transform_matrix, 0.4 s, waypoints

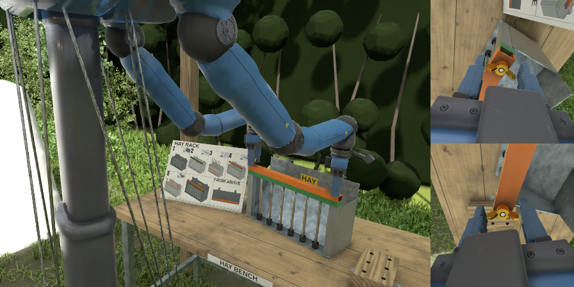R 666 -163 256, -1 0 -100, 86 50 0, 52. L 633 219 258, 0 0 -100, 90 43 0, 52. Base. Camera -283 -752 687, 57 78 -26, 81 -58 3
right matrix: -0.502 0.865 -0.006 0.666 0.865 0.502 0.001 -0.163 0.004 -0.005 -1.000 0.256; gripper: 0.052
left matrix: -0.428 0.904 -0.004 0.633 0.904 0.428 0.002 0.219 0.004 -0.003 -1.000 0.258; gripper: 0.052
base: 0.000 0.000 0.000

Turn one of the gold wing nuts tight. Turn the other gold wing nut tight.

right matrix: -0.874 0.485 -0.001 0.667 0.485 0.874 0.003 -0.163 0.002 0.002 -1.000 0.256; gripper: 0.012
left matrix: -0.830 0.557 -0.005 0.633 0.557 0.830 0.000 0.219 0.004 -0.003 -1.000 0.257; gripper: 0.012
